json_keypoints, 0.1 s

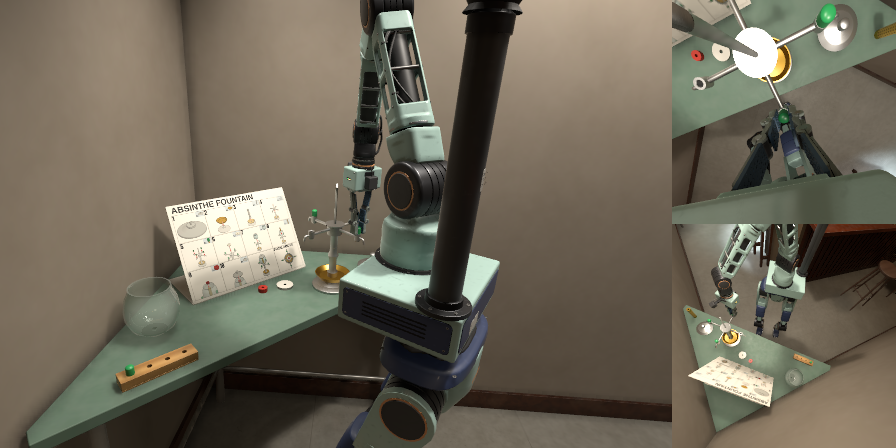R 306 -274 238, 1 0 -100, -37 -93 0, 17. Base. Camera -226 706 658, 50 -80 -35, -84 -54 5
{"arm": {"points": [305.2, -273.3, 357.9, 313.1, -256.7, 237.9, 299.6, -290.8, 237.9]}, "base": [0.0, 0.0, 0.000]}

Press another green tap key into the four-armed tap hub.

{"arm": {"points": [304.4, -273.1, 356.9, 308.7, -263.9, 236.9, 301.3, -282.5, 236.9]}, "base": [0.0, -0.1, 0.000]}
